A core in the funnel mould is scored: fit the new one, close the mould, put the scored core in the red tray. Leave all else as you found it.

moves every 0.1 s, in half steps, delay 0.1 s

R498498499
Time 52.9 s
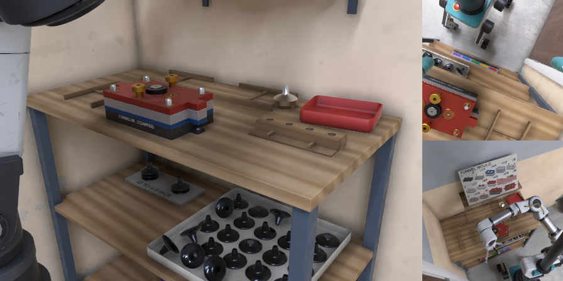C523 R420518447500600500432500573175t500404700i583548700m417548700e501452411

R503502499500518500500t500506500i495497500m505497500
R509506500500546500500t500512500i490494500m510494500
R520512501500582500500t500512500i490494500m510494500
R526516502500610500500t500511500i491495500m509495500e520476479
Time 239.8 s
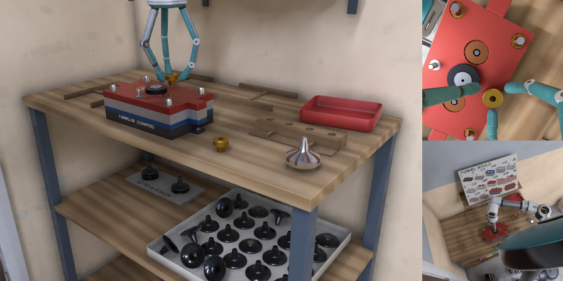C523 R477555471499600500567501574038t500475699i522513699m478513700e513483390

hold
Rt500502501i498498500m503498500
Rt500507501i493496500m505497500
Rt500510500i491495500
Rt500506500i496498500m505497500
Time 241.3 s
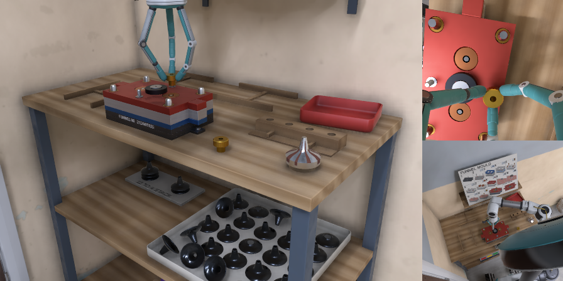C523 R477555471500600500595500531022t500484699i515508699m484509699e513482390

R498498499500638500500t500517494i477488491m522487491
R498496499500640500500t500519493i475487489m524486489
R498496499498640499500t500514495i481491493m517490493e497488501
R498498499500640500500t500516495i478489492m519488492
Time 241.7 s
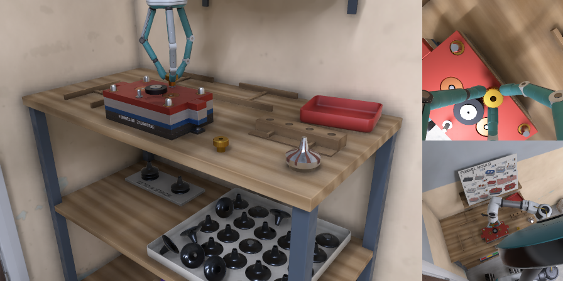C523 R477555471500600500587500451022t500484699i516508699m485509699e513480390

R498498499500638500500t500518494i475488490m522486491
R496498498500638500500t500516495i478489492m520488492
R496496498500638500500t500518494i475488491m522487491e497488501
R496496498500640500500t500520493i473487489m525485489
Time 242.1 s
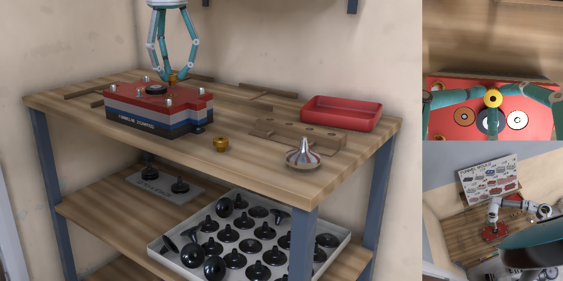C523 R477555471500600500522500402022t500484699i516508699m485509699e513478390

R496496498500640500500
R496498498499638502500e496486503
R496498498499638502500
R496496500500638500500
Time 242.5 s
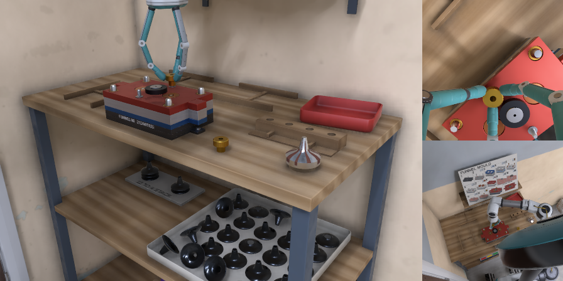C523 R477555471500600500443500418022t500484699i515508699m484509699e512475389

R494496499498638499500
R494496499498638499500
R496496500500640500500e496484498
R496498500500640500500
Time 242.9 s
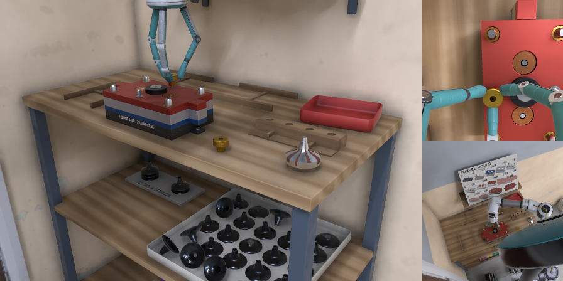C523 R477555471500600500401500487022t500484699i515508699m484509699e511473390

R496498500500640500500
R496496500500638500500t500517494i477489491m521488491
R496496500500630500500t500519494i474488490m524487490e495478497
R496496500500592500500t500520493i473487489m525486489
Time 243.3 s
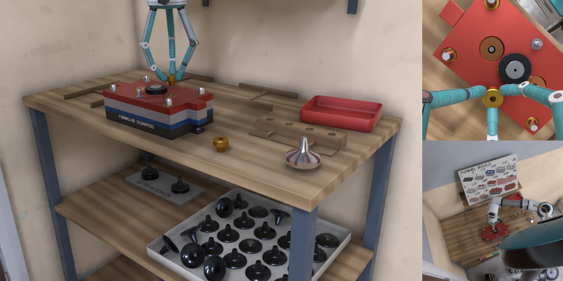C523 R477555471500600500424500565022t500484699i515508699m484509699e511469390

R496496500500548500500
Rt500513496i481491493m518490493
Rt500515495i479490492m521489492
Rt500518494i476488490m524488490
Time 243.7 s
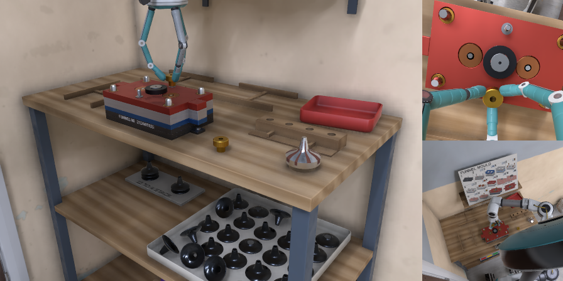C523 R477555471500600500447500585022t500484699i515509699m484509699e510468390

Rt500514496i481490493m519490493
R497498501500490500500t500505499i493497498m507497498
R496498503500472500500t500499500i501500500m499500500
R497498501500434500500t500499500i501501500m499501500
R497498501500400500500t500499500i502501500m499502500
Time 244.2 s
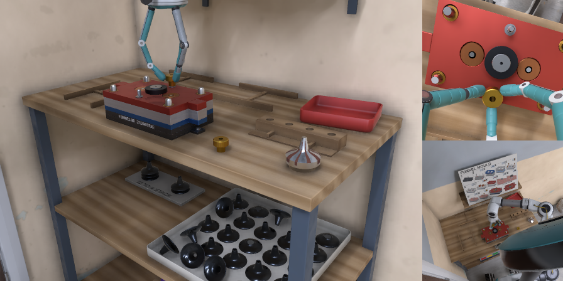C523 R477555471499600500434500575026t500481699i516510699m482509700e510468390

R497498501500376500500t500499500i502501500m499502500
R497498501500366500500t500495499i505502500m496503500
R497498501503364499500t500494500
R498498499500364500500t500495500i503502500
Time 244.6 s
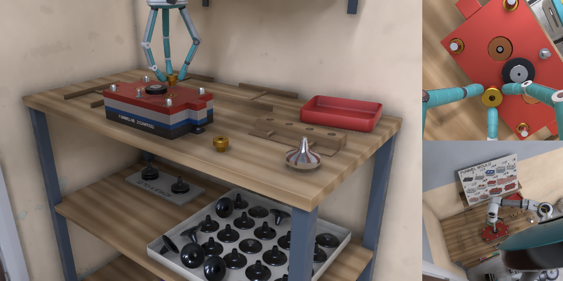C523 R477555471499600500400499508035t500476699i520512699m479512700e511472390

R496498498500364500500t500498500
R497498501500364500500e504516502
R496498500500364500500i501500500
R498498499501364498500
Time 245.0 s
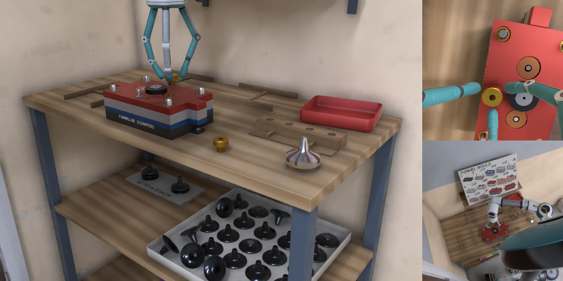C523 R477555471499600499426499433038t500474699i521513699m478513700e512475390

R498498499503364499500
R497498501502364501500
R496498498500364500500e503514499
R497498501500364500500
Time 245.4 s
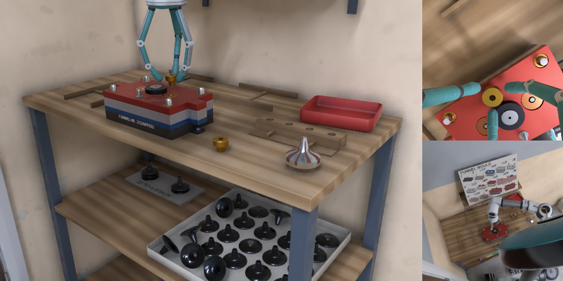C523 R477555471499600500498500400038t500474699i522513699m478513700e513478390

R496498500500364500500
R497498501500364500500
R497498501500364500500
R498498499500364500500e503512499
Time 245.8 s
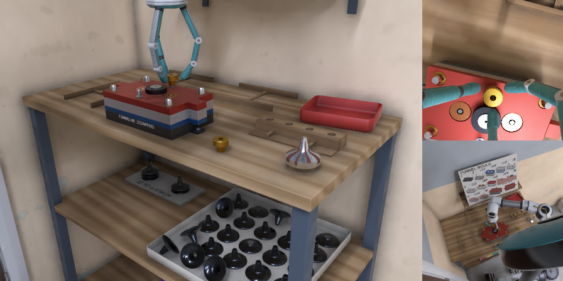C523 R477555471500600500571500430038t500474699i522513699m478513700e513480390

R496498498502364501500
R497498501502364501500
R497498501502364501500
R497498501501364498500e501506498
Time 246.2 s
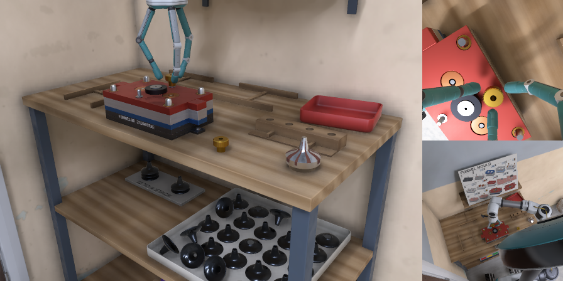C523 R477555471499600500600501504038t500474699i522513699m478513700e513482390

R498498499501364498500
R498496499500372500500
R498498499500410500500
R497498501500454500500
